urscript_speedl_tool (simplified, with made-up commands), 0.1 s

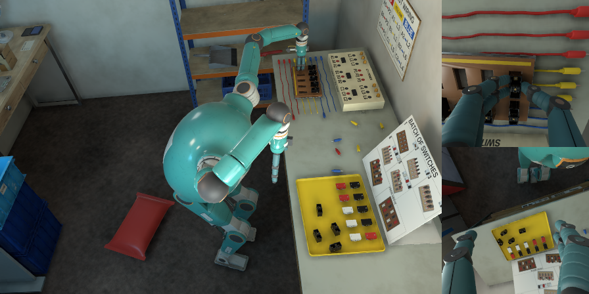R 81 1035 844, 0 100 0, 29 0 96, 126, tips 0 -75 146, 12 74 147, -12 74 147. L 296 1328 1772, 0 100 -2, 7 2 100, 14, tips 0 16 145, 12 -16 147, -12 -15 146. Base. Camera 2188, -9 74 67, 99 12 0

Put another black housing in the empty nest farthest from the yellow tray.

right: speedl(in_tool([0.000, 0.000, 0.000, 0.00, 0.00, 0.00]), a=5)
right: rq_move(0)
right: set_thumb([0.000, 0.000, 0.000])
right: set_index([0.000, 0.000, 0.000])
right: set_middle([0.000, 0.000, 0.000])
left: speedl(in_tool([0.000, 0.000, 0.000, 0.00, 0.00, 0.00]), a=5)
left: rq_move(220)
left: set_thumb([0.000, 0.012, 0.000])
left: set_index([0.000, -0.013, 0.001])
left: set_middle([0.000, -0.013, 0.000])
set_base([0.000, 0.000, 0.00])
